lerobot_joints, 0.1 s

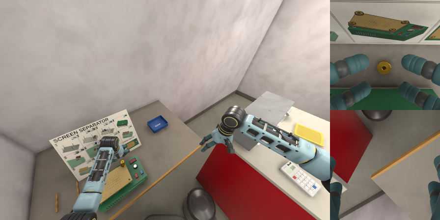R joints 47 61 -56 116 70 -94 -42, 418 -258 255, 0 0 -100, 0 100 0, 112, tips 19 -66 131, 19 66 131, -19 66 131, -19 -66 131. L joints 5 6 2 88 0 -84 124, 459 300 59, 14 10 -99, 58 -81 0, 31, tips 19 24 109, 19 -23 109, -19 -24 110, -19 24 109. Torso joints 921. Base. Head 0 43. Camera 136 -1 776, 73 0 -68, 0 -100 0
{"right_j1.pos": 46.6, "right_j2.pos": 61.1, "right_j3.pos": -55.8, "right_j4.pos": 115.8, "right_j5.pos": 70.2, "right_j6.pos": -93.7, "right_j7.pos": -42.2, "right_grip.pos": 100, "right_thumb_x.pos": 18.6, "right_thumb_y.pos": -65.9, "right_thumb_z.pos": 131.1, "right_index_x.pos": 18.6, "right_index_y.pos": 65.8, "right_index_z.pos": 131.2, "right_middle_x.pos": -18.6, "right_middle_y.pos": 65.8, "right_middle_z.pos": 131.2, "right_ring_x.pos": -18.6, "right_ring_y.pos": -65.8, "right_ring_z.pos": 131.2, "left_j1.pos": 4.8, "left_j2.pos": 6.0, "left_j3.pos": 1.6, "left_j4.pos": 87.8, "left_j5.pos": 0.5, "left_j6.pos": -84.3, "left_j7.pos": 123.7, "left_grip.pos": 28, "left_thumb_x.pos": 18.6, "left_thumb_y.pos": 23.6, "left_thumb_z.pos": 109.0, "left_index_x.pos": 18.6, "left_index_y.pos": -23.4, "left_index_z.pos": 109.4, "left_middle_x.pos": -18.6, "left_middle_y.pos": -23.8, "left_middle_z.pos": 109.9, "left_ring_x.pos": -18.6, "left_ring_y.pos": 23.6, "left_ring_z.pos": 109.5, "t1.pos": 921.1, "forward.pos": 0.0, "left.pos": 0.0, "turn_left.pos": 0.0, "pan.pos": 0.0, "tilt.pos": 43.0}

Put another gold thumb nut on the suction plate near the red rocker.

{"right_j1.pos": 46.6, "right_j2.pos": 61.1, "right_j3.pos": -55.8, "right_j4.pos": 115.8, "right_j5.pos": 70.2, "right_j6.pos": -93.7, "right_j7.pos": -42.2, "right_grip.pos": 100, "right_thumb_x.pos": 18.6, "right_thumb_y.pos": -65.8, "right_thumb_z.pos": 131.2, "right_index_x.pos": 18.6, "right_index_y.pos": 65.7, "right_index_z.pos": 131.2, "right_middle_x.pos": -18.6, "right_middle_y.pos": 65.7, "right_middle_z.pos": 131.2, "right_ring_x.pos": -18.6, "right_ring_y.pos": -65.7, "right_ring_z.pos": 131.2, "left_j1.pos": 5.1, "left_j2.pos": 5.7, "left_j3.pos": 1.6, "left_j4.pos": 81.8, "left_j5.pos": 0.1, "left_j6.pos": -78.6, "left_j7.pos": 123.8, "left_grip.pos": 30, "left_thumb_x.pos": 18.6, "left_thumb_y.pos": 24.8, "left_thumb_z.pos": 109.0, "left_index_x.pos": 18.6, "left_index_y.pos": -24.9, "left_index_z.pos": 109.4, "left_middle_x.pos": -18.6, "left_middle_y.pos": -24.9, "left_middle_z.pos": 109.3, "left_ring_x.pos": -18.6, "left_ring_y.pos": 24.6, "left_ring_z.pos": 108.8, "t1.pos": 921.1, "forward.pos": 0.0, "left.pos": -0.2, "turn_left.pos": 0.0, "pan.pos": 0.0, "tilt.pos": 43.0}
